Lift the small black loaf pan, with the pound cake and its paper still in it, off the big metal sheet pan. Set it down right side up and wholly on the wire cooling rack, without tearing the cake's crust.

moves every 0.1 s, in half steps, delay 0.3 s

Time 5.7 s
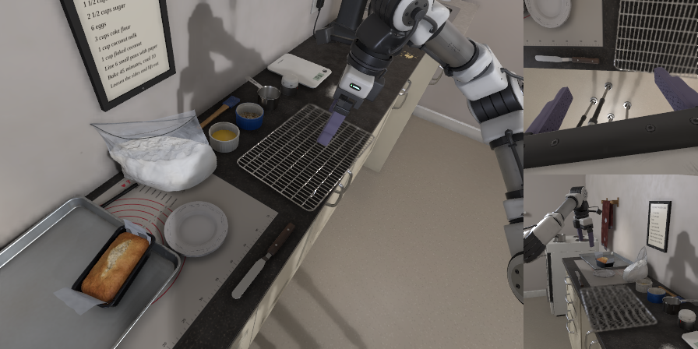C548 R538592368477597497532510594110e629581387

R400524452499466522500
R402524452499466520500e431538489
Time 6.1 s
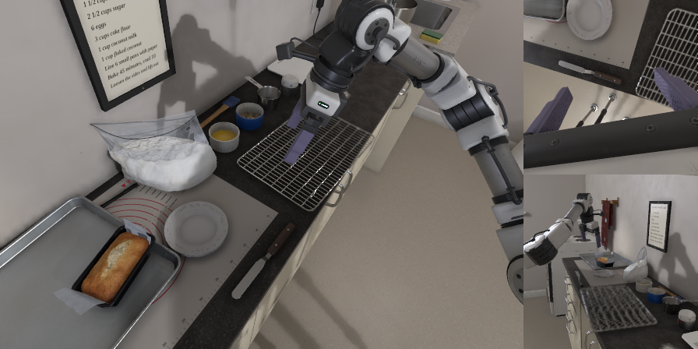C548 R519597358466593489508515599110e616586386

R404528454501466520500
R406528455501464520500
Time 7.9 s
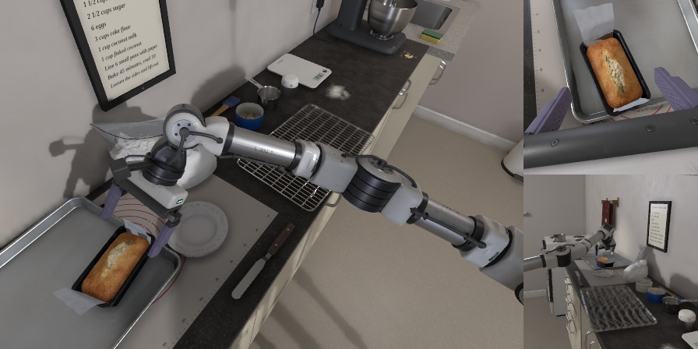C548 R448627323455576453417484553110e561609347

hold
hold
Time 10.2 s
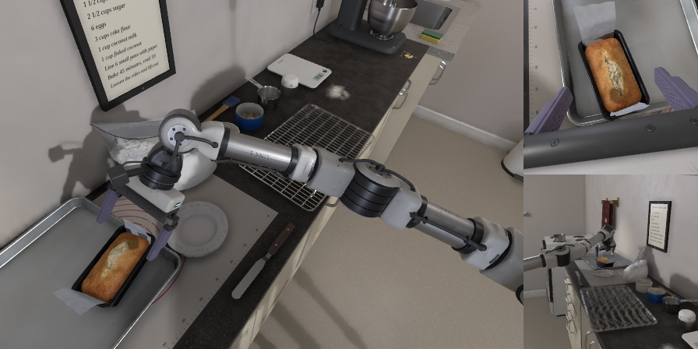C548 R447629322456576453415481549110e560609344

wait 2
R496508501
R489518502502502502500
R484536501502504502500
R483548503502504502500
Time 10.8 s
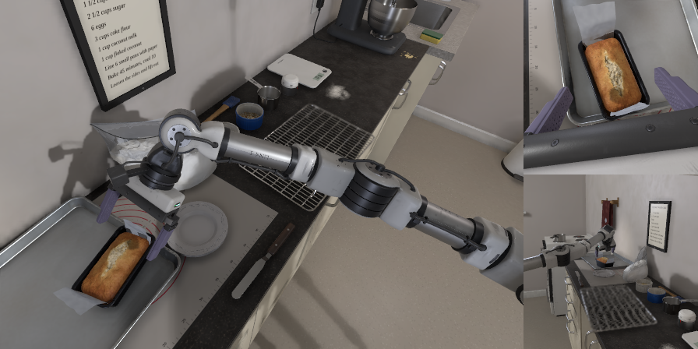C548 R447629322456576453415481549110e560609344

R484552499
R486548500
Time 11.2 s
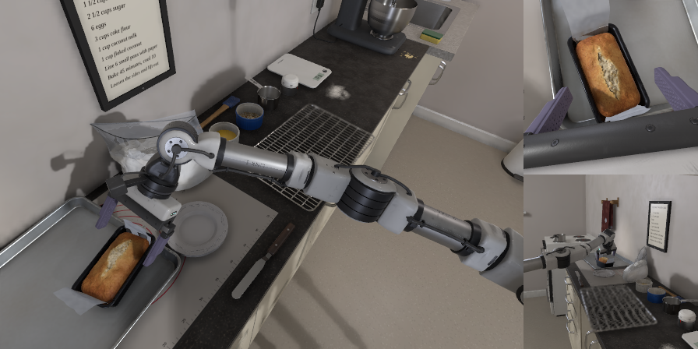C548 R444637323454576454416479550110e559612343

R496528501
R498522500
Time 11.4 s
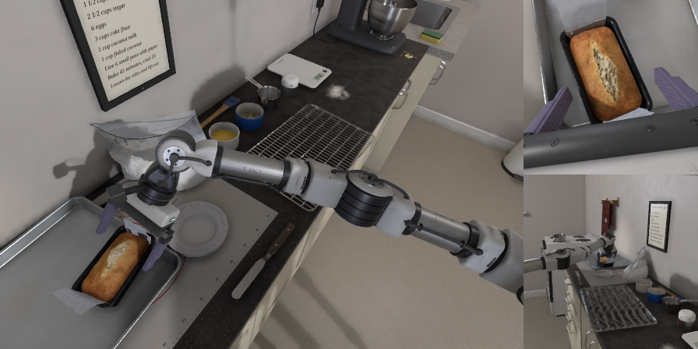C548 R443641323454576454416479550110e558614342

R504516499
R511510496498502500500
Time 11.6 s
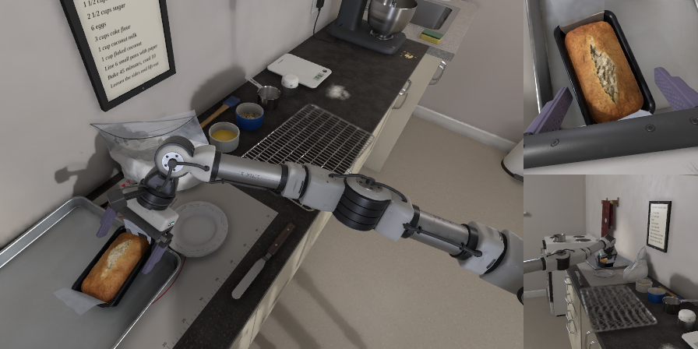C548 R442645323454576454416479550110e558615340

R517502495497504495500
R521494493493508491500
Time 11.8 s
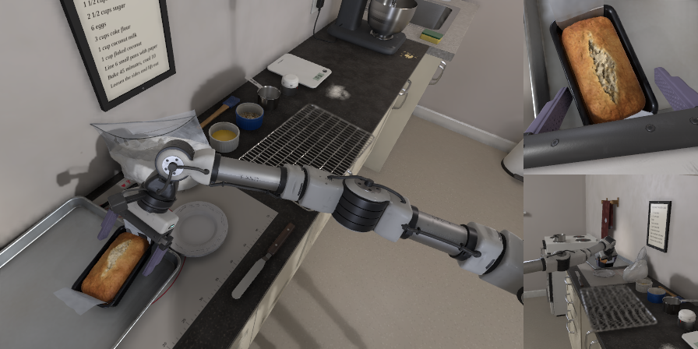C548 R441647323454576454416479550110e557617340

R524490492492510489500
R525490494492512489500
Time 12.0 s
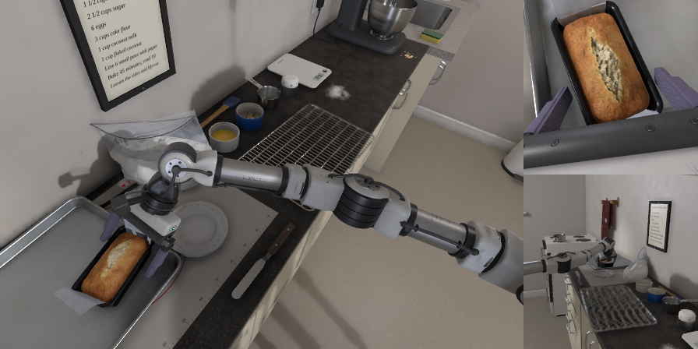C548 R443648322454576454417480551110e559618343

R526492490492512487500
R524494488492512487500
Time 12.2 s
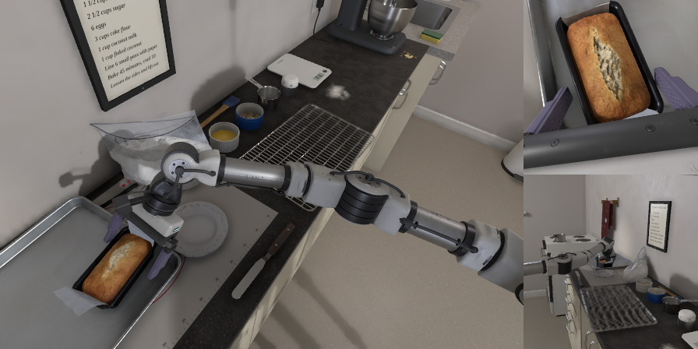C548 R445647322455577454418484554110e560619346

R523496483492512489500
R521498485491512491500
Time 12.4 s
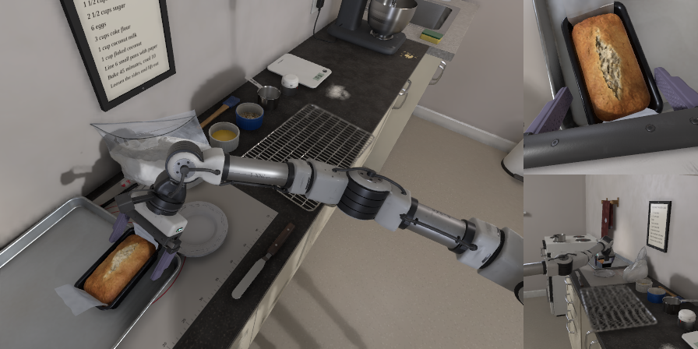C548 R448646321456577454419489558110e562619349

R516498488493508493500
R511500492497506495500
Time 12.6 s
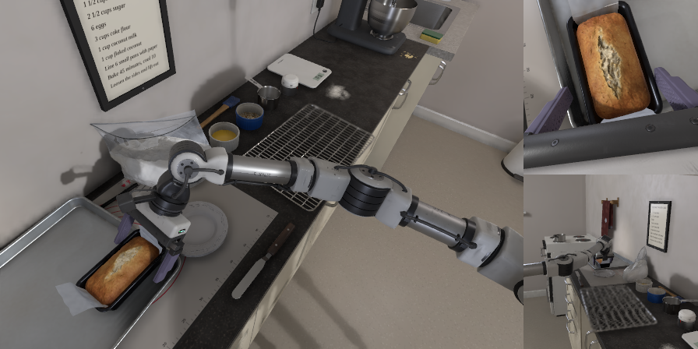C548 R450646320458578454422494562110e563619351

hold
hold
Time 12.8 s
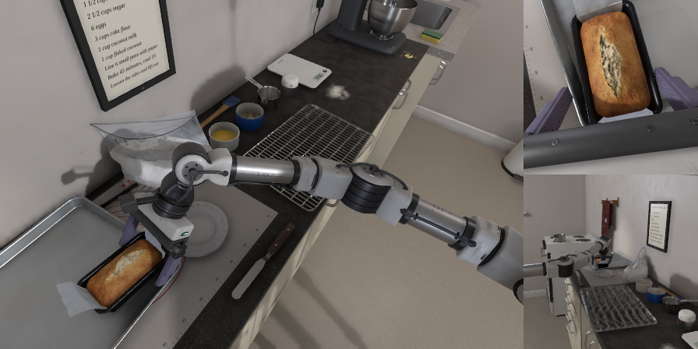C548 R452645318458578453424498565110e564620354

hold
R488500496
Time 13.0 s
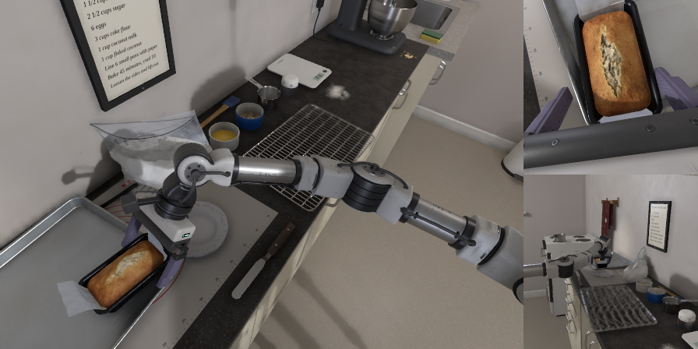C548 R453645317458578453425500566110e565620355

R477500492
R465504478
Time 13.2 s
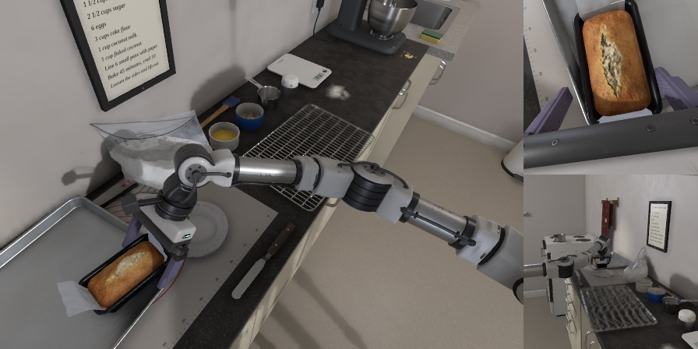C548 R453646317458578453425500567110e565620355

R460506471498500502500
R466506470
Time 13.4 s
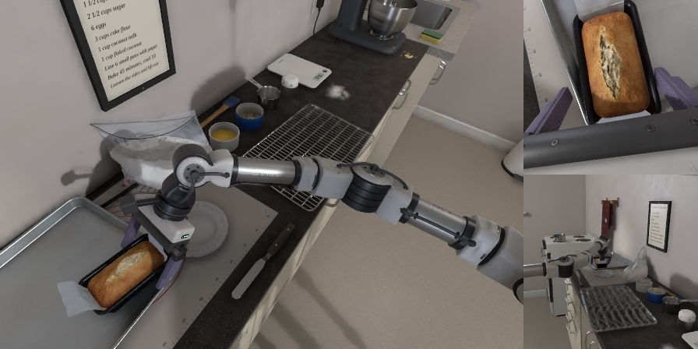C548 R452646317458578453425500566110e565620354

R477504480
R490502488
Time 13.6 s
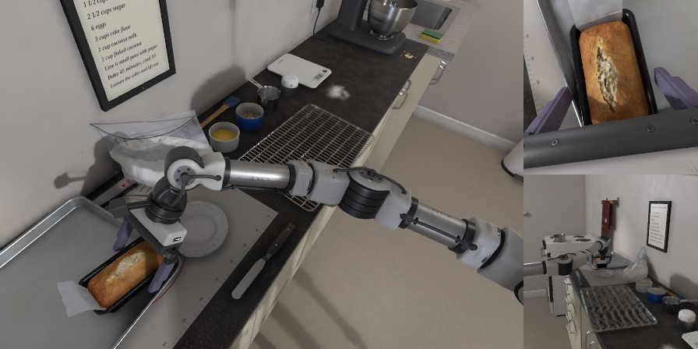C548 R448646314459578453425500566110e562619350

hold
hold
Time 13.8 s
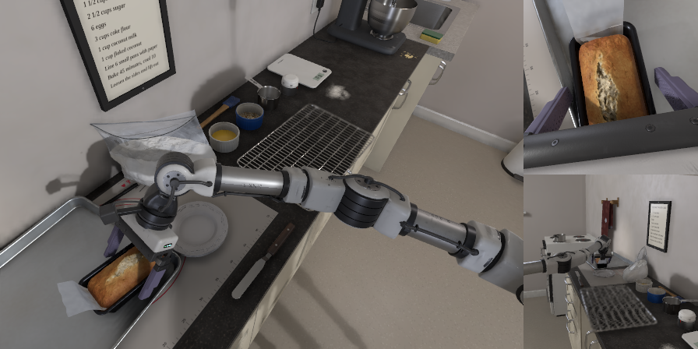C548 R445647312458577452425501566110e559618344

R500502500500500500460
R500500500500500500460
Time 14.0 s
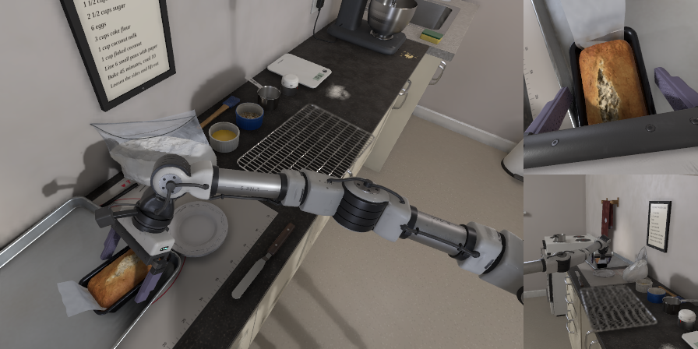C548 R444647311458577452425500566110e558618341

R500500500500500500460
R500500500500500500460
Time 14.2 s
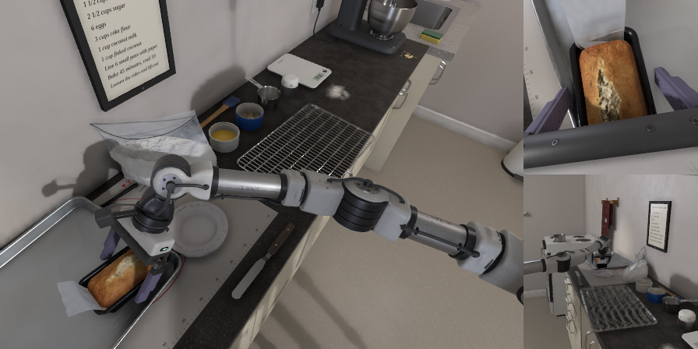C548 R444647311458577452425500566110e558618341

R500500500500500500460
R500500500500500500490
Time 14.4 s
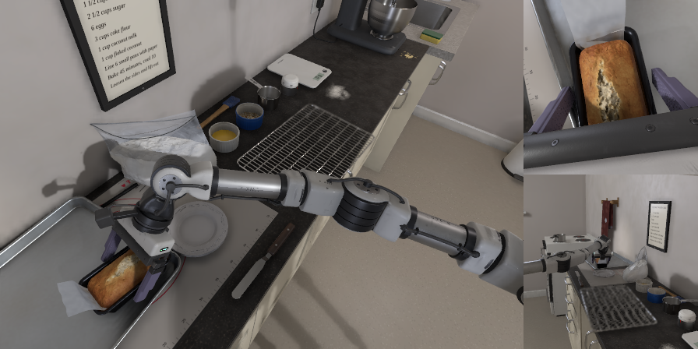C548 R444647311458577452425500566096e558618341

R500500500500500500490
R500500500500500500490
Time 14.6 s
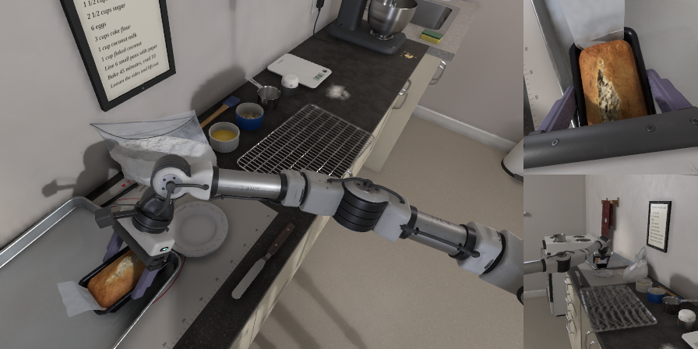C548 R444647311458577452425500566089e558618341

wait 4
R500490500
R500478500
R506454503
R515436510500502500500
R536426528500508500500
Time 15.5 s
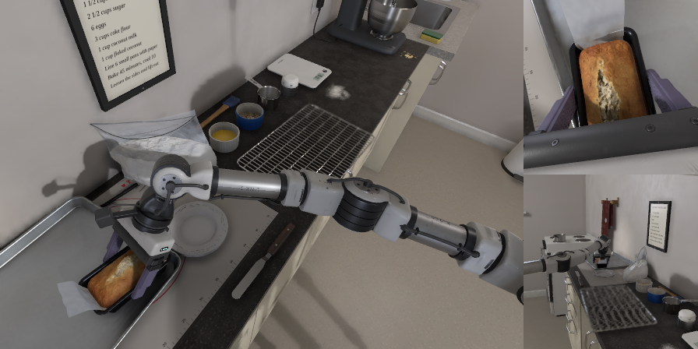C548 R444647311458577452425500566089e558618341

R556430541500514500500e552492593
R576440559500520500500
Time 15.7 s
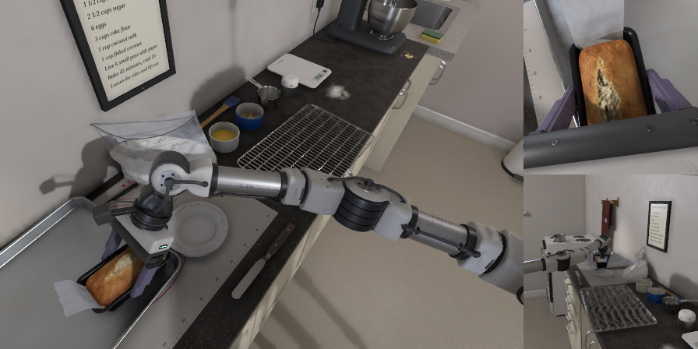C548 R444643311458577452425500566089e558616341

R585452564500522500500
R588466571500522500500
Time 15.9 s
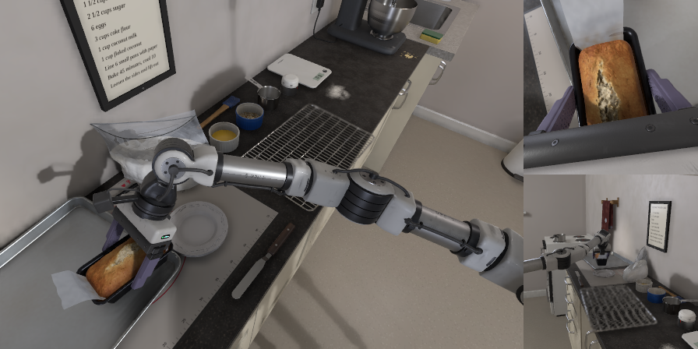C548 R447636313457577453427500568089e560613345

R587474575498522500500
R589480577498522500500
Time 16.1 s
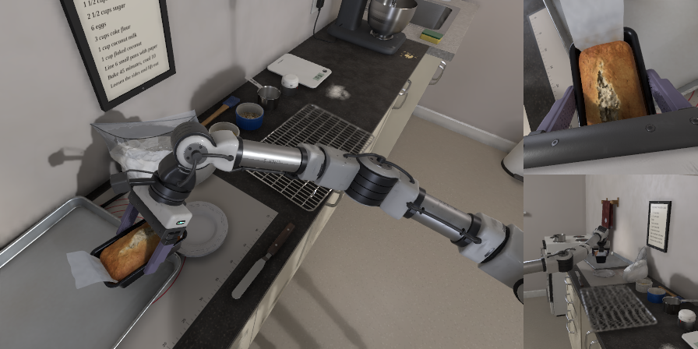C548 R454630318454577457431500573089e566613357

R589482579498522500500
R588486581500522498500
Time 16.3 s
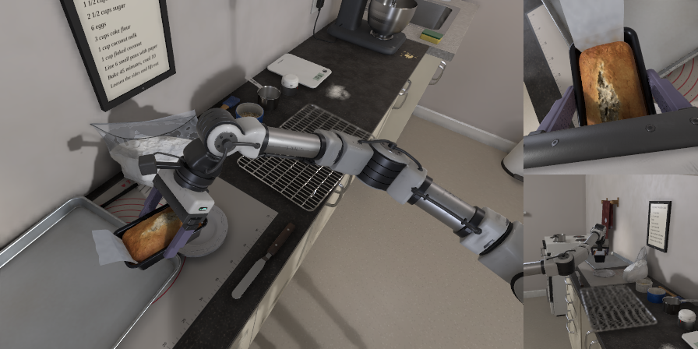C548 R463626325450577461437499578089e575613367

R586488583500524498500e588508555
R586490583500524500500e589512549
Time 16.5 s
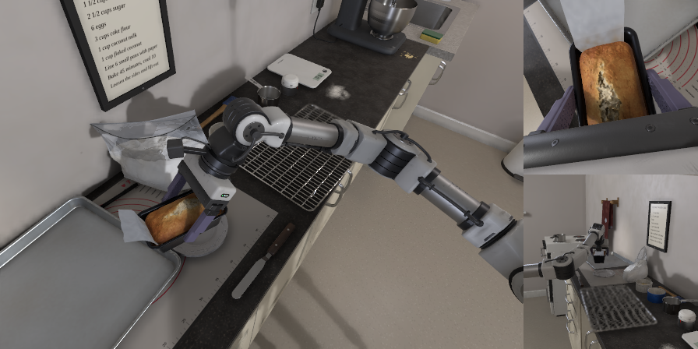C548 R472624333447577464444500583089e584613376

R586492583498524500500e592508543
R586496585498524500500
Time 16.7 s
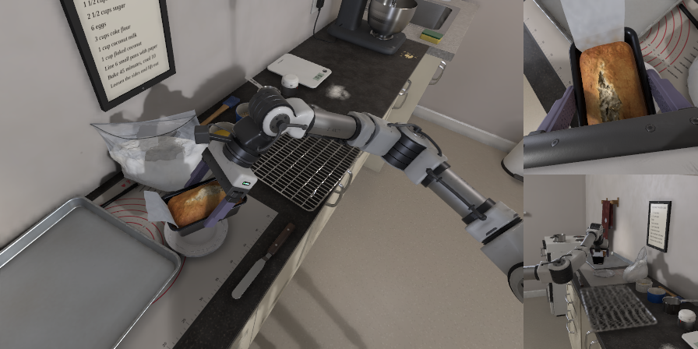C548 R480623341445577469450500587089e593613383

R583496586500522500500
R583500588500522500500
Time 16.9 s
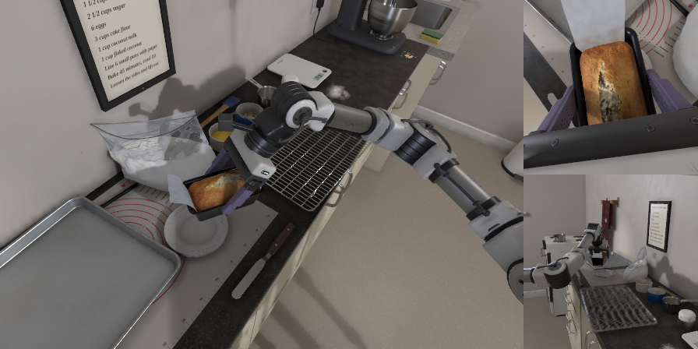C548 R489622349442577474458500591089e602614388

R581500588500524498500
R581502588500524498500
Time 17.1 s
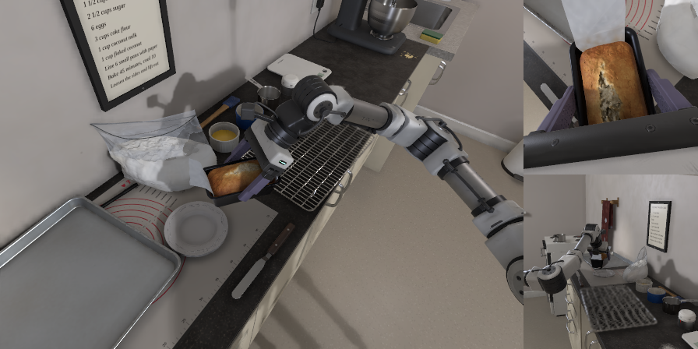C548 R498622357440577478466500594089e612615392

R579504588500524500500
R579508590500522500500e584522505
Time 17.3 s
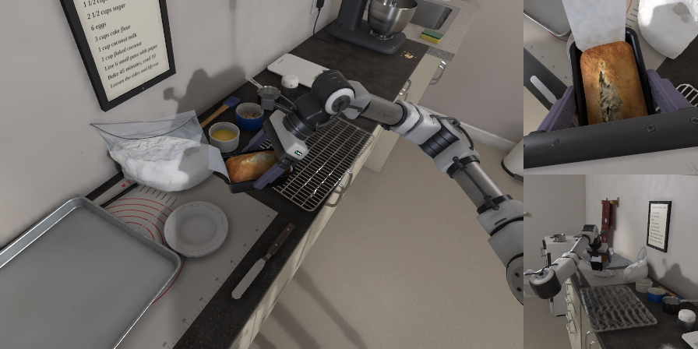C548 R506622366439577483473500596089e622616394

R577510591500522500500e579526502
R575512591500524500500
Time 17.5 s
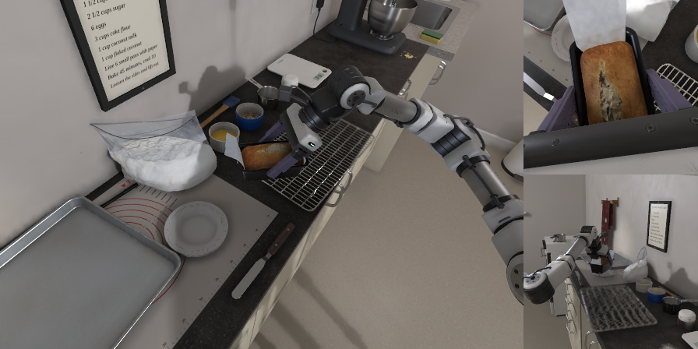C548 R514622375438577488482500598089e631616396

R575514591500524500500
R573522591500522498500
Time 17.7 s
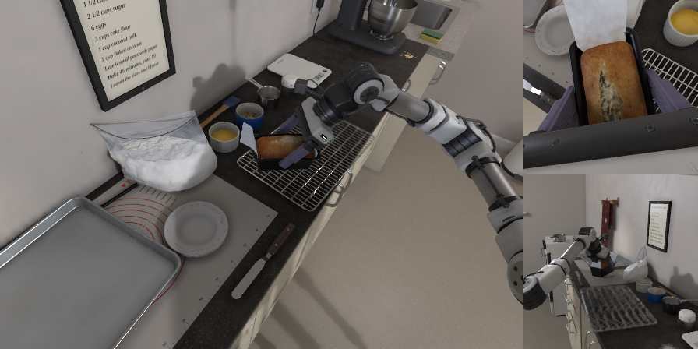C548 R522623384437577493490500599089e640618396

R567526588500522498500
R556534578500520500500
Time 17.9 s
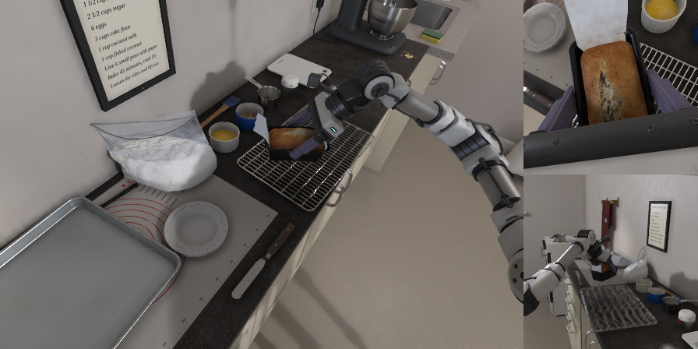C548 R528624391436577497495500600089e647621396

R546536564500516500500
R532542544500510500500
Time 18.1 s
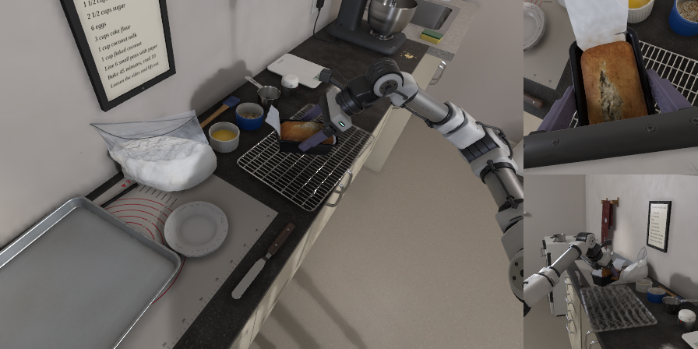C548 R537627402437577503505500600089e655623395

R518542525500506500500
R507534509
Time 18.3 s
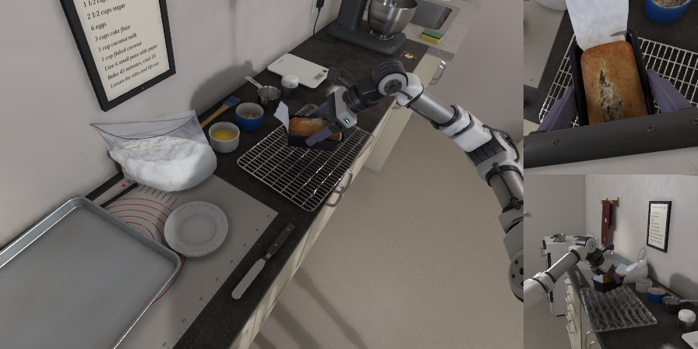C548 R543630411437577508513500599089e660625394

R504522503
hold
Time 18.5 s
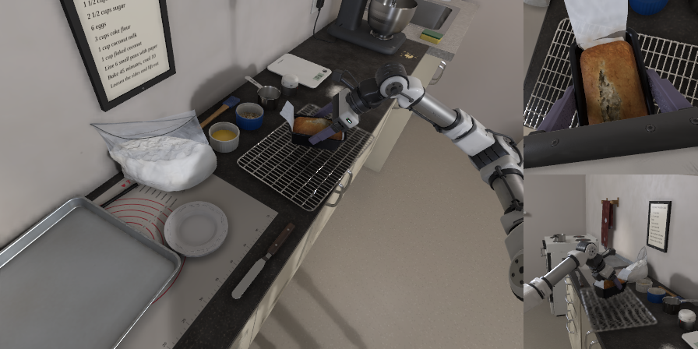C548 R546634416438577510517500599089e663628393

R500502500
hold
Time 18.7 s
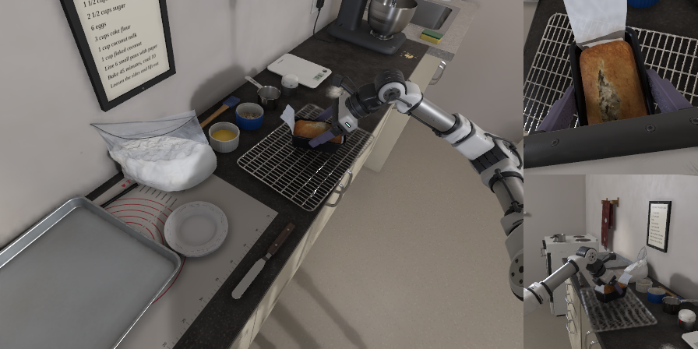C548 R547638417437577511518500598089e665630393

hold
hold
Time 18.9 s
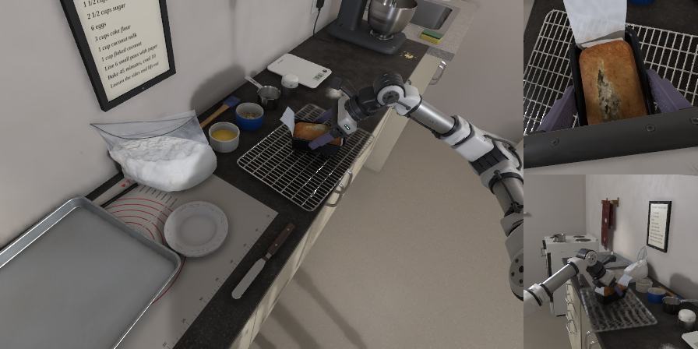C548 R547640417438577511518500598089e665631393

hold
R502500500
R502504500
R500508500
R500508498
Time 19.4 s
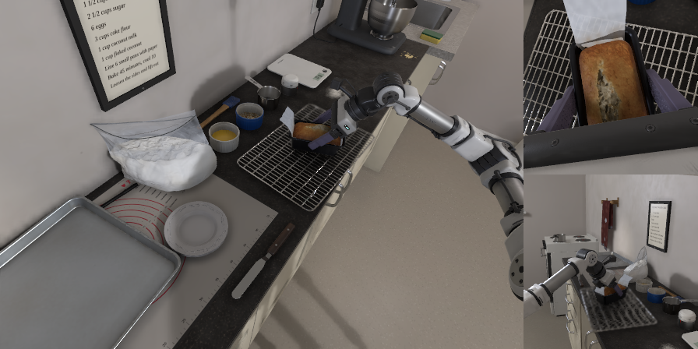C548 R547640417438577511518500598089e665631393

R500506498
R500504498
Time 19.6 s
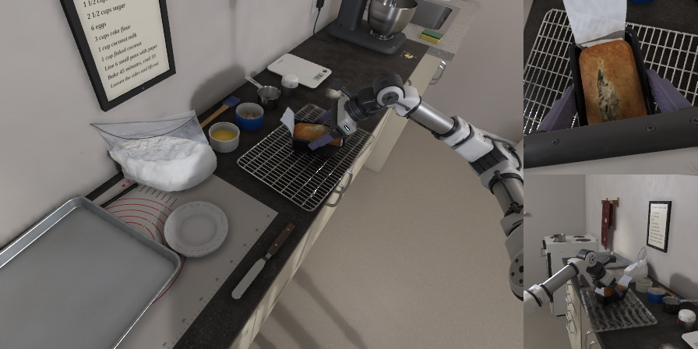C548 R547641417438577511518500598089e665631393

R500504500
R500506500
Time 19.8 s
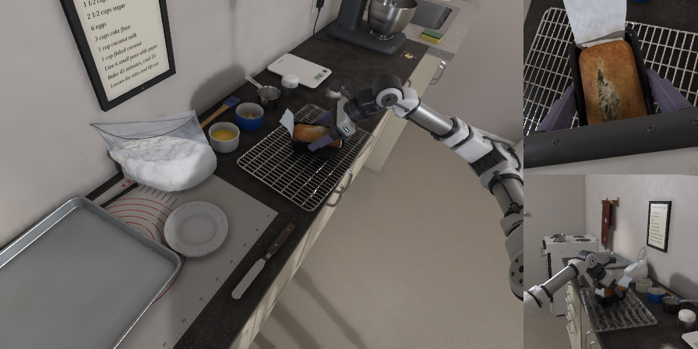C548 R547642417438577511518500598089e665632392

R502506500
R502504500
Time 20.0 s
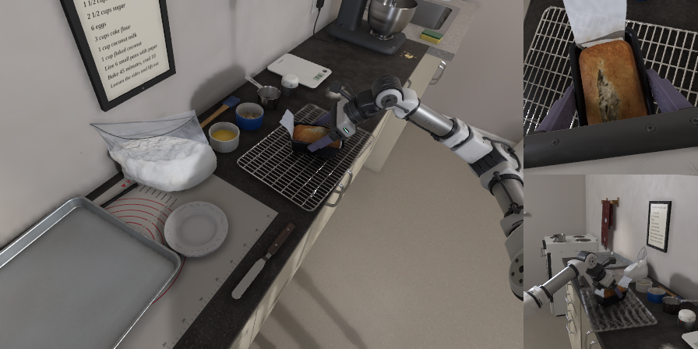C548 R547642417438577511518500598089e665632392

R500504500
R500504500
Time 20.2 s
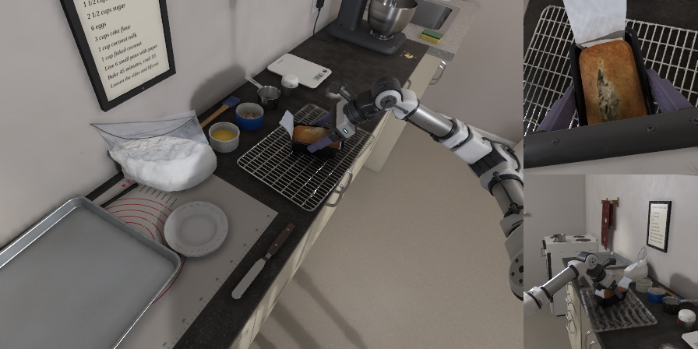C548 R547643417438577511518500598089e665633392

R500498500
hold
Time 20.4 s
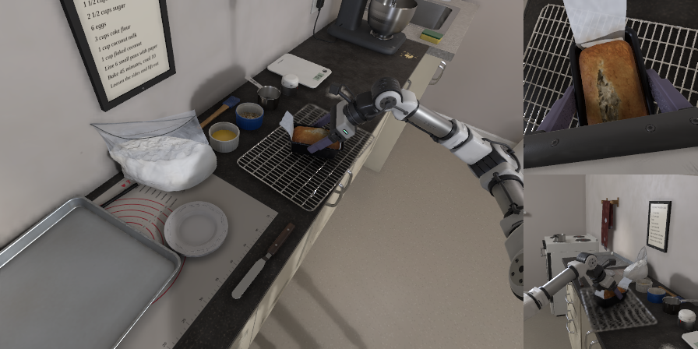C548 R547643417437577511518500598089e666633392

hold
hold
hold
hold
R500500500500500500521
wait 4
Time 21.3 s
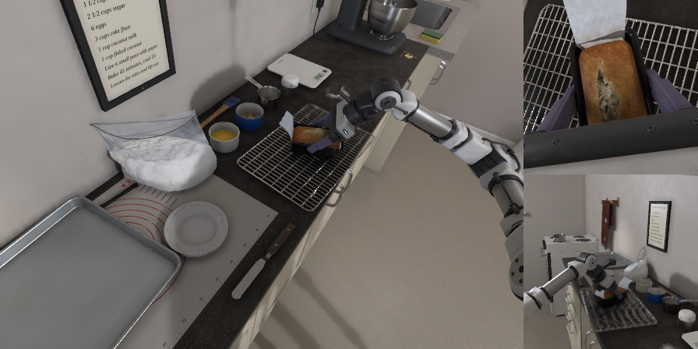C548 R547643417437577511518500598089e666633392

hold
hold
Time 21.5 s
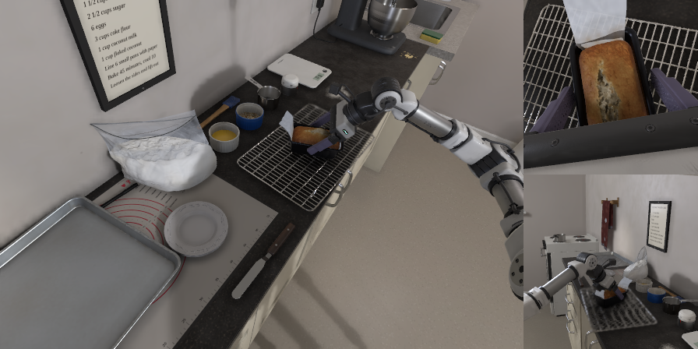C548 R547643417438577511518500598101e666633392

R502494498
R506484499
R512468498
R519454497
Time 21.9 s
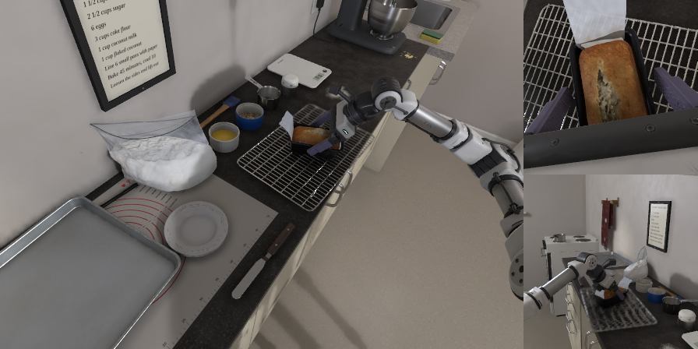C548 R547643417438577511518500598110e666633392

R532436493
R544426493
